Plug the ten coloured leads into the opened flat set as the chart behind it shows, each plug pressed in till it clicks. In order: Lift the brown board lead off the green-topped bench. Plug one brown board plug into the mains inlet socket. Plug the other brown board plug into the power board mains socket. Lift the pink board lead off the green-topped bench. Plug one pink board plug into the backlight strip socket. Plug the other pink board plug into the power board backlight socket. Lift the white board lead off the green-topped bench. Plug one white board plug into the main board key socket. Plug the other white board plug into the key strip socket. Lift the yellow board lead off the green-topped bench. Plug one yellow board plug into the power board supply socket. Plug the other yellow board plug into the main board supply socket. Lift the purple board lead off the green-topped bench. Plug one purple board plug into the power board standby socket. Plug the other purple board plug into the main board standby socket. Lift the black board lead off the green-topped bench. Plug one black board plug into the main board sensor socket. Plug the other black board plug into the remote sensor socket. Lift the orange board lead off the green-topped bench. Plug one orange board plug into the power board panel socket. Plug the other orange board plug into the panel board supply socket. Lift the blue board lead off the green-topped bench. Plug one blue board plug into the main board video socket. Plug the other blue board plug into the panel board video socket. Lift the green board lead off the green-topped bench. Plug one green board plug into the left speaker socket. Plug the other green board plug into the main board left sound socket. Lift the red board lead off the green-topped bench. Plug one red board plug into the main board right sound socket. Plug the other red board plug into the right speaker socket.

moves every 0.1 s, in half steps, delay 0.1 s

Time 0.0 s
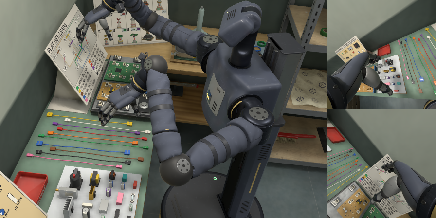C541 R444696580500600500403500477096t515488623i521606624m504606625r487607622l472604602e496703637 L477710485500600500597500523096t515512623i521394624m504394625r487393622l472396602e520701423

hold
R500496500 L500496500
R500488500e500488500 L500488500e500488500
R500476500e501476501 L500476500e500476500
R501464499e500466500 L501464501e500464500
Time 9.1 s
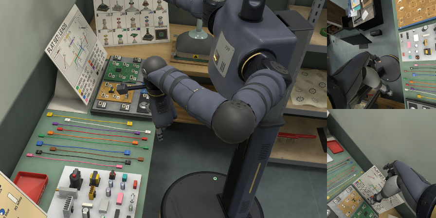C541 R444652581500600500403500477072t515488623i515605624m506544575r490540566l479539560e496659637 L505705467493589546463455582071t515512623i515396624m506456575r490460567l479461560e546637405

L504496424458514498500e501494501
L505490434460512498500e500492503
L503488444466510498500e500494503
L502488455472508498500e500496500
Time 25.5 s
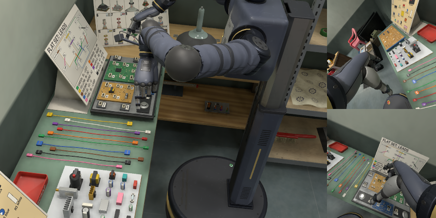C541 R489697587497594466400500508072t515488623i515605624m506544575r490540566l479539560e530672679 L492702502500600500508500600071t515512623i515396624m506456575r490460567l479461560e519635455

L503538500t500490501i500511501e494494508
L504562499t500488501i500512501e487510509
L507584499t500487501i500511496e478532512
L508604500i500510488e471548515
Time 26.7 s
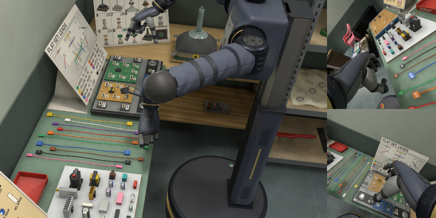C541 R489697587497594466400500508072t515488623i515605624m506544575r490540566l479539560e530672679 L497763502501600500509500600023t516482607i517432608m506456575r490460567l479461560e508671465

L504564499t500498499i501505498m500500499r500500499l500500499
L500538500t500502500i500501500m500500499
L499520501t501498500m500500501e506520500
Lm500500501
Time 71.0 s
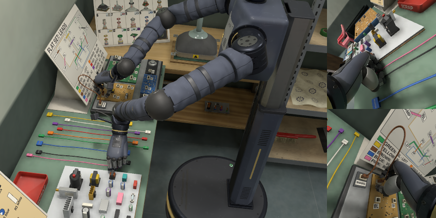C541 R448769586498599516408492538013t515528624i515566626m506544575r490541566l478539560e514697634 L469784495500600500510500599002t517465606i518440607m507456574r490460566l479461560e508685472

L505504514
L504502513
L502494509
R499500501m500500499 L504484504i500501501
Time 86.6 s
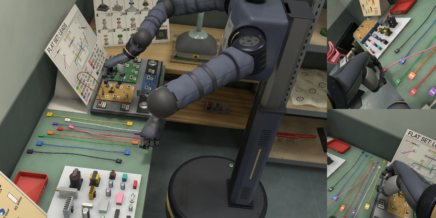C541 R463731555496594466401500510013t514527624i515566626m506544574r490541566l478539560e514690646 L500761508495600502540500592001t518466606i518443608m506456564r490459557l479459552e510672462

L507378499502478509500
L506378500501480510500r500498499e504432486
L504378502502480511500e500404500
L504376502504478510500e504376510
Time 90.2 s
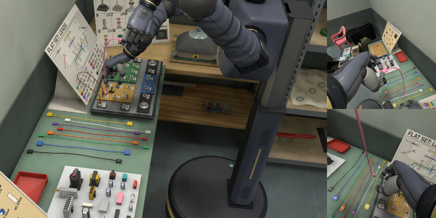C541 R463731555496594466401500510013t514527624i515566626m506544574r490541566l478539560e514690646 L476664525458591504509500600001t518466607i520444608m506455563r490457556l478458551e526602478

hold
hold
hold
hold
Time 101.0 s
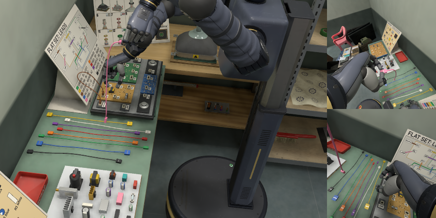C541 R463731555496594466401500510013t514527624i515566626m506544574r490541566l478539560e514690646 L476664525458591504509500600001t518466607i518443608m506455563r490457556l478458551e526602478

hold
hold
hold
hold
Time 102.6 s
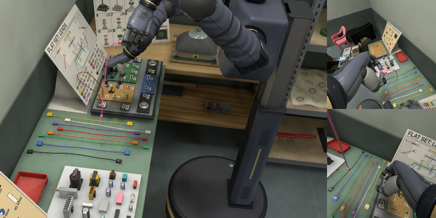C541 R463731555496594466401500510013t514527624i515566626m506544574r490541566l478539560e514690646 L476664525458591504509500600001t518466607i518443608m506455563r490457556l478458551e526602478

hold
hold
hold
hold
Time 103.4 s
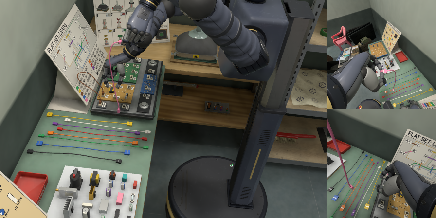C541 R463731555496594466401500510013t514527624i515566626m506544574r490541566l478539560e514690646 L476664525458591504509500600001t518466607i518443608m506455563r490457556l478458551e526602478

hold
hold
hold
Li502507495
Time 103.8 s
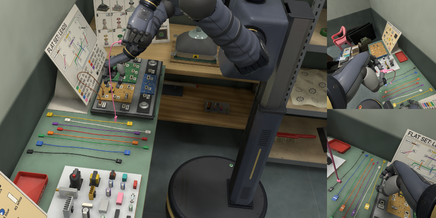C541 R463731555496594466401500510013t514527624i515566626m506544574r490541566l478539560e514690646 L476664525458591504509500600001t518466607i518443608m506455563r490457556l478458551e526602478

hold
hold
hold
hold
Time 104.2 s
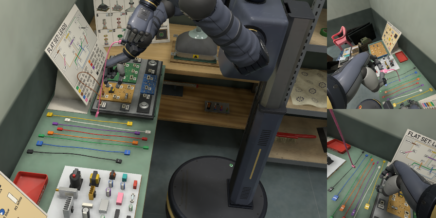C541 R463731555496594466401500510013t514527624i515566626m506544574r490541566l478539560e514690646 L476664525458591504509500600002t518466607i520444607m506455563r490457556l478458551e526602478

hold
hold
hold
hold
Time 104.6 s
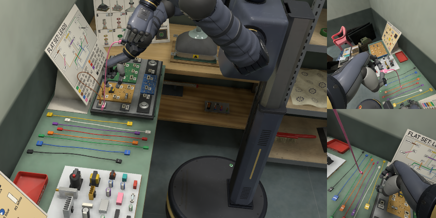C541 R463731555496594466401500510013t514527624i515566626m506544574r490541566l478539560e514690646 L476664525458591504509500600002t518466607i520444607m506455563r490457556l478458551e526602478

hold
hold
Lt501494497i500506497
hold
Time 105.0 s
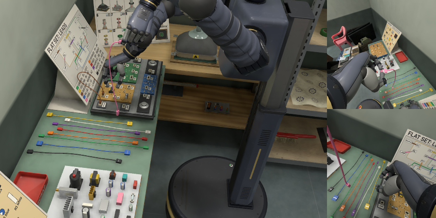C541 R463731555496594466401500510013t514527624i515566626m506544574r490541566l478539560e514690646 L476664525458591504509500600002t518466607i520444607m506455563r490457556l478458551e526602478

hold
hold
hold
hold
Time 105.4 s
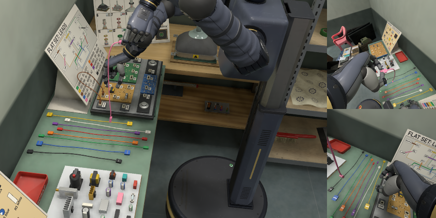C541 R463731555496594466401500510013t514527624i515566626m506544574r490541566l478539560e514690646 L476664525458591504509500600002t518466607i519444608m506455563r490457556l478458551e526602478

hold
hold
hold
hold
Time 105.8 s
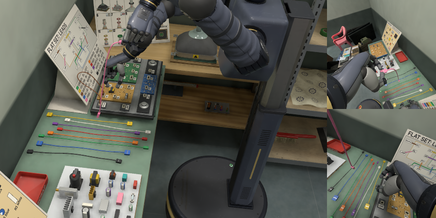C541 R463731555496594466401500510013t514527624i515566626m506544574r490541566l478539560e514690646 L476664525458591504509500600002t518466607i519444608m506455563r490457556l478458551e526602478

hold
hold
hold
hold
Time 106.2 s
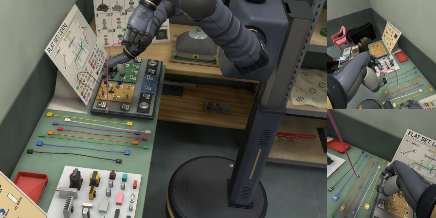C541 R463731555496594466401500510013t514527624i515566626m506544574r490541566l478539560e514690646 L476664525458591504509500600002t518466607i519444608m506455563r490457556l478458551e526602478

hold
hold
hold
hold
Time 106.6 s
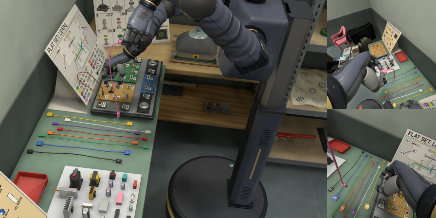C541 R463731555496594466401500510013t514527624i515566626m506544574r490541566l478539560e514690646 L476664525458591504509500600002t518466607i519444608m506455563r490457556l478458551e526602478

hold
hold
hold
hold
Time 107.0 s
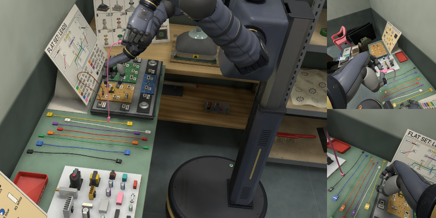C541 R463731555496594466401500510013t514527624i515566626m506544574r490541566l478539560e514690646 L476664525458591504509500600002t518466607i519444608m506455563r490457556l478458551e526602478

hold
hold
hold
hold
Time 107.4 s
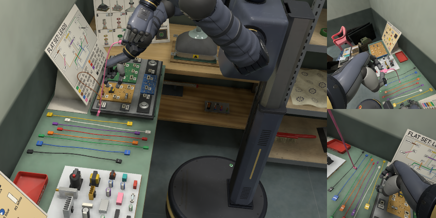C541 R463731555496594466401500510013t514527624i515566626m506544574r490541566l478539560e514690646 L476664525458591504509500600002t518466607i519444608m506455563r490457556l478458551e526602478

hold
hold
hold
hold
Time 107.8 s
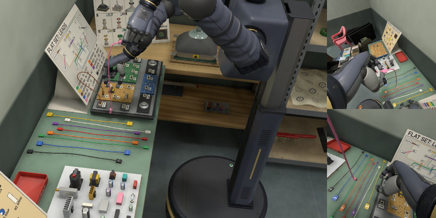C541 R463731555496594466401500510013t514527624i515566626m506544574r490541566l478539560e514690646 L476664525458591504509500600002t518466607i519444608m506455563r490457556l478458551e526602478

hold
hold
hold
hold
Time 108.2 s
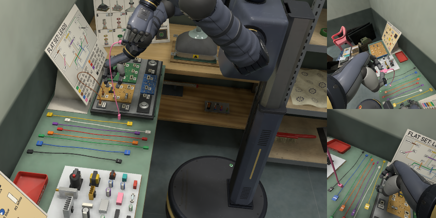C541 R463731555496594466401500510013t514527624i515566626m506544574r490541566l478539560e514690646 L476664525458591504509500600002t518466607i519444608m506455563r490457556l478458551e526602478

hold
hold
hold
Lt500493496i501505497
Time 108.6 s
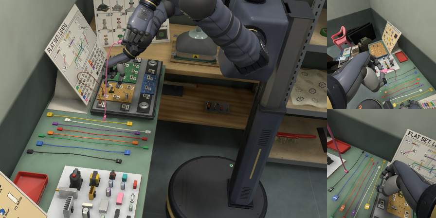C541 R463731555496594466401500510013t514527624i515566626m506544574r490541566l478539560e514690646 L476664525458591504509500600002t518466607i519444608m506455563r490457556l478458551e526602478

hold
hold
hold
hold
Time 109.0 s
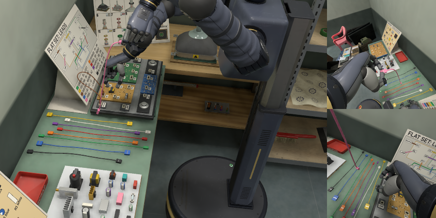C541 R463731555496594466401500510013t514527624i515566626m506544574r490541566l478539560e514690646 L476664525458591504509500600002t518466607i519444608m506455563r490457556l478458551e526602478

hold
hold
hold
hold
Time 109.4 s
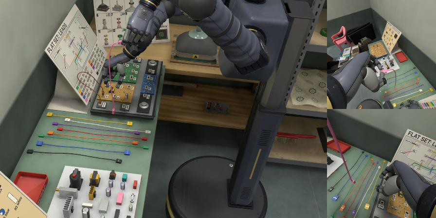C541 R463731555496594466401500510013t514527624i515566626m506544574r490541566l478539560e514690646 L476664525458591504509500600002t518466607i519444608m506455563r490457556l478458551e526602478

hold
hold
hold
hold
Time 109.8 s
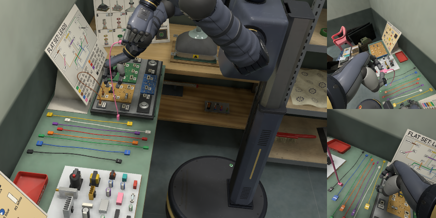C541 R463731555496594466401500510013t514527624i515566626m506544574r490541566l478539560e514690646 L476664525458591504509500600002t518466607i519444608m506455563r490457556l478458551e526602478

hold
hold
hold
hold
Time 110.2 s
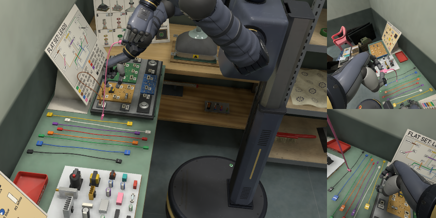C541 R463731555496594466401500510013t514527624i515566626m506544574r490541566l478539560e514690646 L476664525458591504509500600002t518466607i519444608m506455563r490457556l478458551e526602478

hold
hold
hold
hold
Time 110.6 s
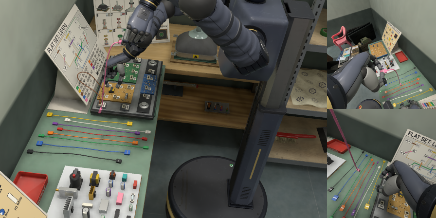C541 R463731555496594466401500510013t514527624i515566626m506544574r490541566l478539560e514690646 L476664525458591504509500600002t518466607i519444608m506455563r490457556l478458551e526602478

hold
hold
hold
hold
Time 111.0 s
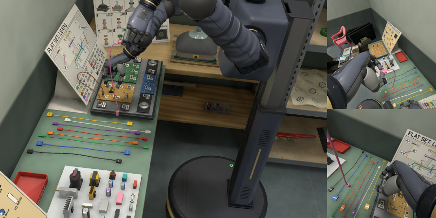C541 R463731555496594466401500510013t514527624i515566626m506544574r490541566l478539560e514690646 L476664525458591504509500600002t518466607i519444608m506455563r490457556l478458551e526602478

hold
hold
hold
hold
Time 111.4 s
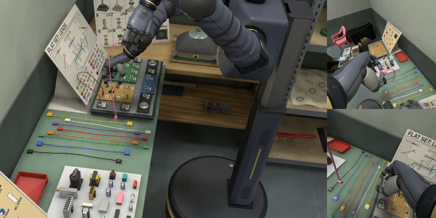C541 R463731555496594466401500510013t514527624i515566626m506544574r490541566l478539560e514690646 L476664525458591504509500600002t518466607i519444608m506455563r490457556l478458551e526602478

hold
hold
hold
hold
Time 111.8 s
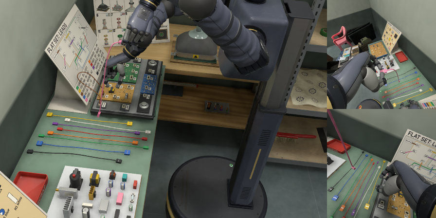C541 R463731555496594466401500510013t514527624i515566626m506544574r490541566l478539560e514690646 L476664525458591504509500600002t518466607i519444608m506455563r490457556l478458551e526602478

hold
hold
hold
hold
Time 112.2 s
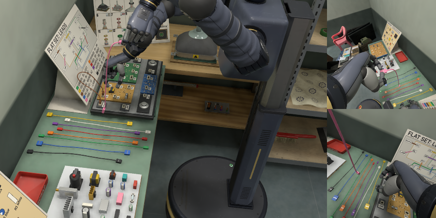C541 R463731555496594466401500510013t514527624i515566626m506544574r490541566l478539560e514690646 L476664525458591504509500600002t518466607i519444608m506455563r490457556l478458551e526602478

hold
hold
hold
hold
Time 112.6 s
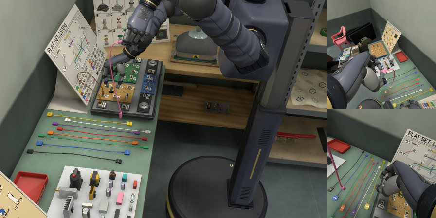C541 R463731555496594466401500510013t514527624i515566626m506544574r490541566l478539560e514690646 L476664525458591504509500600002t518466607i519444608m506455563r490457556l478458551e526602478

hold
hold
hold
hold
